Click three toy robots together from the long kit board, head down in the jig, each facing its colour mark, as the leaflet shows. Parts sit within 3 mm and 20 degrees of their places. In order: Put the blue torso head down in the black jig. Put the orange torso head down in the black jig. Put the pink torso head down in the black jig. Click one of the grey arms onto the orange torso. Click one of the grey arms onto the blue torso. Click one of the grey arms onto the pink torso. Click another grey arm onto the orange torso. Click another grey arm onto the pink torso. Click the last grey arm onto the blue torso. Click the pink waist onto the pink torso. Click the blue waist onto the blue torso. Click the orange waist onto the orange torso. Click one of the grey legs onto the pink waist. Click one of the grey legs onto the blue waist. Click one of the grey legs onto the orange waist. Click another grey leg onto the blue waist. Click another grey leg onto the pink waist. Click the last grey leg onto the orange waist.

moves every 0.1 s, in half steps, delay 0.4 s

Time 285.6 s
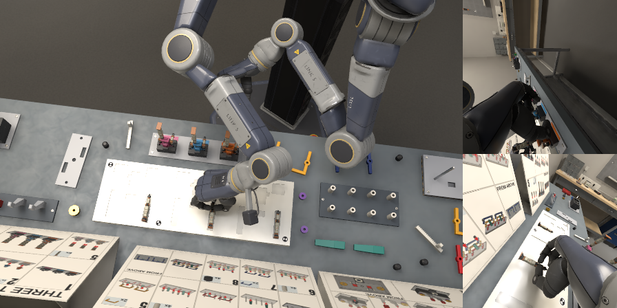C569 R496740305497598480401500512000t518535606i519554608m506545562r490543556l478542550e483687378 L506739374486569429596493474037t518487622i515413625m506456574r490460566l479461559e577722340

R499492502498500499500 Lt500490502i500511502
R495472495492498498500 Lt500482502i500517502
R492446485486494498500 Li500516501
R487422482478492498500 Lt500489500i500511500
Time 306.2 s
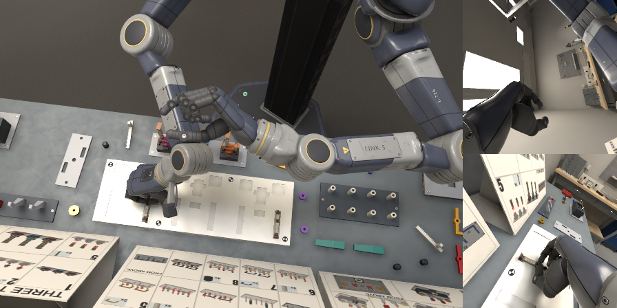C569 R456745310498598481401500512000t518536606i519555608m507544567r490541560l479540554e459692390 L480652321403506475525545414012t515472624i515434625m506456574r490460566l479461560e611676316

hold
hold
hold
hold
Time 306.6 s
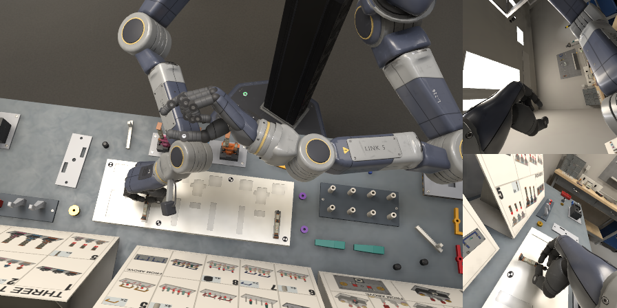C569 R456741310498598481401500512000t518535606i519555608m507544567r490542560l479540554e458691390 L481652321403506475525545414012t515472624i515434625m506456574r490460566l479461560e611676316

R499472510491498504500
R498446520481496507500e464496525
R496426528474494509500e452492536
R496416530470492510500t500504498i501497498l500501500e451494540
R498416530466490509500i501496498m500501499r499501499l500501499e454498543
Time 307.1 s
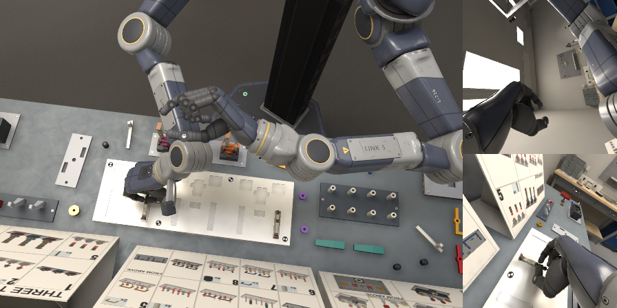C569 R456740310498598481401500512000t518535606i519555608m507544567r490542560l479540554e458691390 L481652321403506475525545414012t515472624i515434625m506456574r490460566l479461560e611676316

R498422530467490507500t500505498i501495497m500501498r499501498e460500545
R500432529467490505500t501506498r500501497l500501498e466504546
R505446526466488503500i501494496m500501498e470510548 L501502502
R508462523466486501500t500507497r500501498l500501498 L508510502502504494500
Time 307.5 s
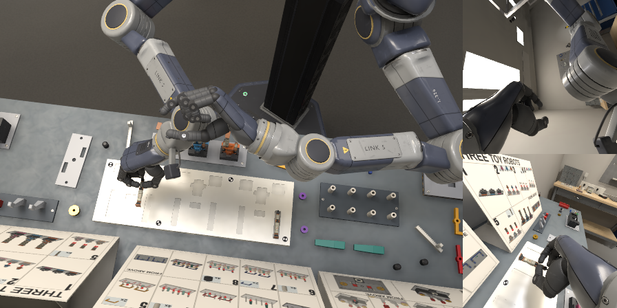C569 R456723314492591460400495507000t518535606i519555608m507544567r490542560l479540554e449690398 L480652321403506475525545414012t515472624i515434625m506456574r490460566l479461560e611676316

R513472520466486501500t500506497i501495497m500500498 L514522502503510488500
R523478515466488501500t500504498i500497498m500500499 L518534501505514483500
R531480509467488499500i500497499m500499501r500499501l501499501 L523542500506518479500
R529472506466486496500m500499503r500499502l501499502e496518534 L525544499509518477500
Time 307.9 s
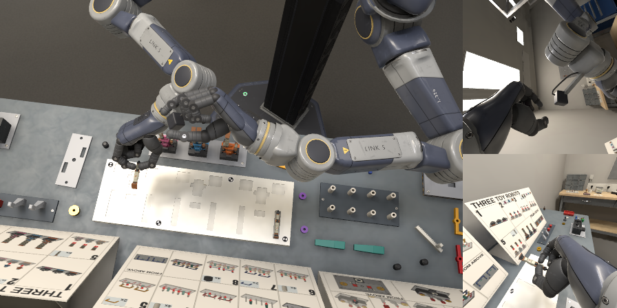C569 R456708319494578438400492500000t518535607i519555608m507545564r490543557l478541552e440691408 L481653321403507476525545414012t515472624i515434625m506456574r490460566l479461560e611677316

R526464510466486496500t500503498e494514536 L523546498509518477500
R524466511468488497500i501497498r500500502e496518536 L518546501507518475500
R524470511467488499500e500522535 L510546501505518476500
R526472512465486498500e504524537 L494542500505514481500
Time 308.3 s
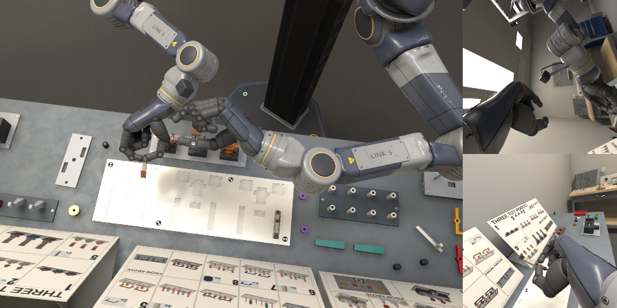C569 R462703321501560420401491492000t518536607i519555608m507545564r490543557l478541552e438697418 L485661321403521487521546414012t515472624i515434625m506456574r490460566l479461560e614672317

R528474510467486499500e507528535 L481536501504510485500
R524478509473488499500m500500501l500500501e516536532 L479524502503506490500
R516484509480492498500e523540529 L484514504502504494500
R510488507484494499500e519528522 L493506502
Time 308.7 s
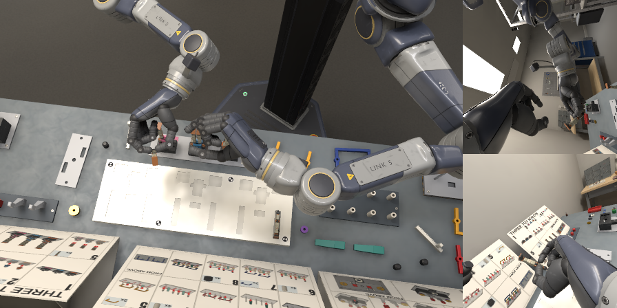C569 R467694322510538408402490485000t518536606i519555608m507544566r490542559l479541553e437700425 L489673321407537502517547413012t515472624i515434625m506456574r490460566l479461560e613666316

R507492504490496499500r500499500e509514511 L497502503
R503496503e509510507
R501496502498500499500e511512505
Re507510504
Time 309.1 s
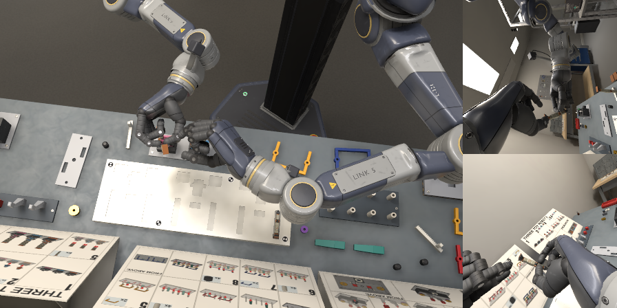C569 R472690323518520404403488479000t518536606i519555608m507544567r490542559l478541554e441708432 L485678321410544507517548414012t515472624i515434625m506456574r490460566l479461560e607665313

hold
hold
hold
hold
